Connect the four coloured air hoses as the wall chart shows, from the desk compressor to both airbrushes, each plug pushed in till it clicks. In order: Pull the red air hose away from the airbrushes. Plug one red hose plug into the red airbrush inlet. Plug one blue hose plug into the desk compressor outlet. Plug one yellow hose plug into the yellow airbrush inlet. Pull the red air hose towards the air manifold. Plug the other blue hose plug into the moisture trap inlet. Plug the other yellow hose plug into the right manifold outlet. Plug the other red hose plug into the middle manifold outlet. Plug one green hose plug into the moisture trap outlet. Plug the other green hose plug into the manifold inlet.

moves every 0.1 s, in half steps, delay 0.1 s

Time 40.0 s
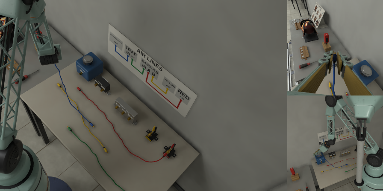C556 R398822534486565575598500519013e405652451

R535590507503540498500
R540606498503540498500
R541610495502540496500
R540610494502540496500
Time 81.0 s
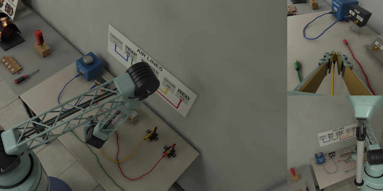C556 R470891451489569571599502514013e528728416

R574498497502542499500
R575498498500542500500
R575498498499542498500
R576500497498542497500
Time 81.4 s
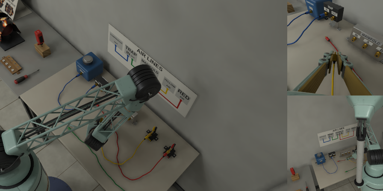C556 R486890450509569572599504485013e529728415

R574498497498542497500
R574498497498544497500
R571498496497544495500
R571500496498542494500
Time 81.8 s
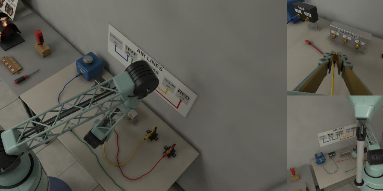C556 R502890449528569566590504457013e525726420

R566502497498540494500
R562504497497538495500
R549508500497532495500
R536510499497524495500
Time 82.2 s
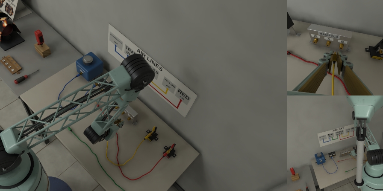C556 R515890448544569557578502437013e520726428

R519508499498514497500
R506504501
hold
hold
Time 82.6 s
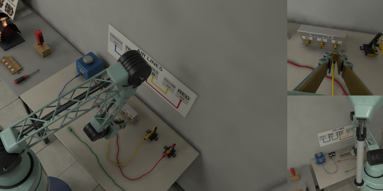C556 R517891448549569554574501432013e518727432

hold
R506500508
R512500513500502500500
R513498515
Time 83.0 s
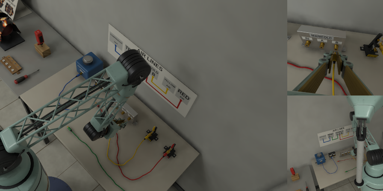C556 R518892450549569553573501432013e517726433

R511498512
R511500509
R513500511
R511498512500500497500
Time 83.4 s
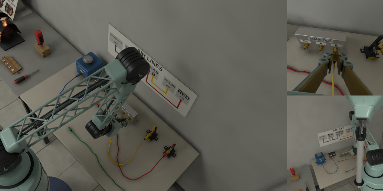C556 R520892452549569553573500432013e516724434

R513498515502500496500
R516498518
R517498517
hold
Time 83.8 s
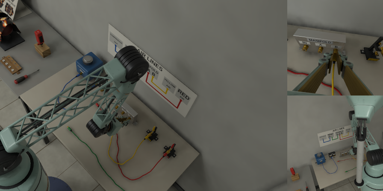C556 R522891453550569553573500432014e515723434

hold
R503500505502500499500
R499500498502500499500
R495500496500500500500
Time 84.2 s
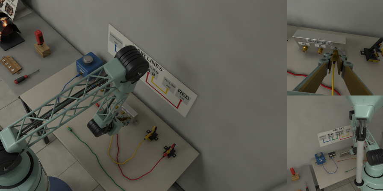C556 R522891454550569553573500432013e515723434

R494500495
hold
hold
R494500495498498501513
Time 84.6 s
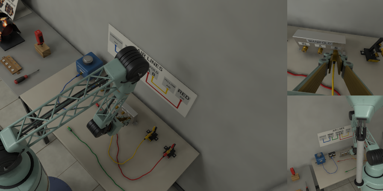C556 R522891454550568553573500432013e515724434

hold
hold
hold
hold
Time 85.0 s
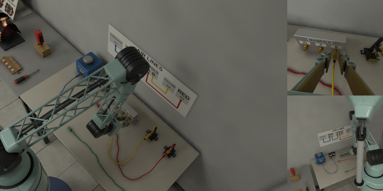C556 R521891453549569553573500432027e515724434

hold
R497488495498498501500
R490470490500492500500
R479458491500484500503
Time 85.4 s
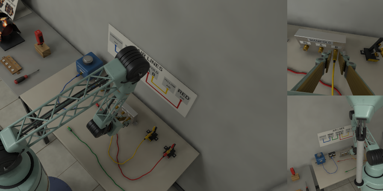C556 R520889452548569554575499434027e516720432

R468462500501474502500
R457476516501464502500
R453492526501460502500
R452502536501458502500
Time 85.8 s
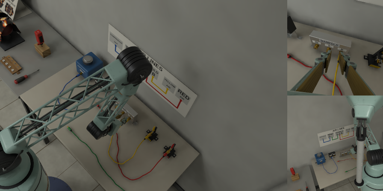C556 R512883454536569562587499451030e518714424

R453506538502456503500
R454506535502456503500
R454506533502456503500
R454506535502456503500
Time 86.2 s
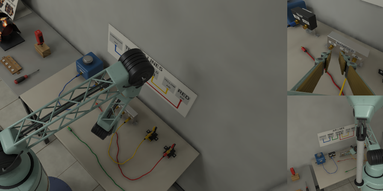C556 R502884462517569570598498478030e519713421

R454506535502456503500
R454506535501456504500
R453506534501456504500
R453506534500456503500
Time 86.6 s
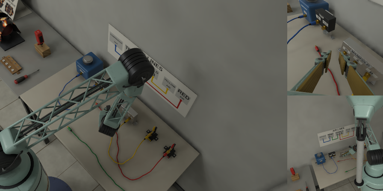C556 R493886470494569572600499508030e518712421

R454506535501456502500
R454506535501458502500
R453506534500458503500
R453514534500458503500
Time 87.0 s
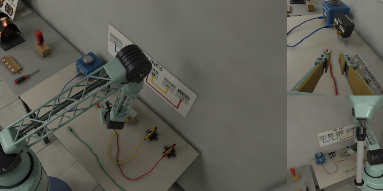C556 R483887477473569567593500537030e515711426

R458526530500462500500
R467538523500468500500
R474544516501476502500
R486536508501484502500
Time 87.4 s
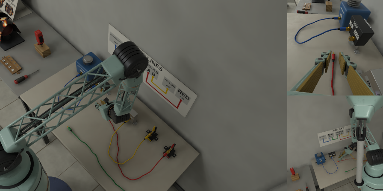C556 R476894482458569559581500558030e513718434

hold
hold
R500498500
hold
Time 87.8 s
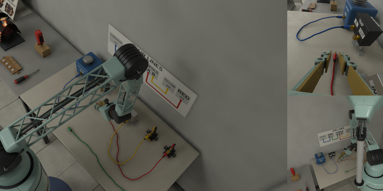C556 R475896483456568558580500561030e514720434

hold
R495510506
R490518514500498500500
R489520515
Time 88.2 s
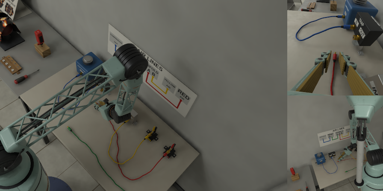C556 R474898484455568558579500561030e513722436

R494516509
R498514504
R500514503
hold
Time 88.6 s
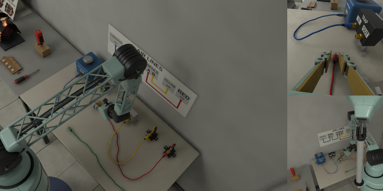C556 R473901485455568557579500561030e513725438

R500504500
hold
R500500500499500498470
hold
